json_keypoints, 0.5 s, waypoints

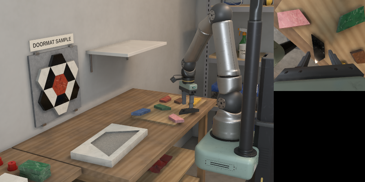R 314 -201 907, 0 0 -100, 79 -62 0, 62. Camera -307 1464 1490, 47 -84 -28, -88 -48 -2
{"arm": {"points": [313.7, -201.1, 1027.3, 281.8, -175.9, 907.2, 346.4, -226.7, 907.4]}}

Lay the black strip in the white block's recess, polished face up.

{"arm": {"points": [313.0, -201.2, 1006.1, 281.2, -175.8, 886.0, 345.6, -226.7, 886.2]}}
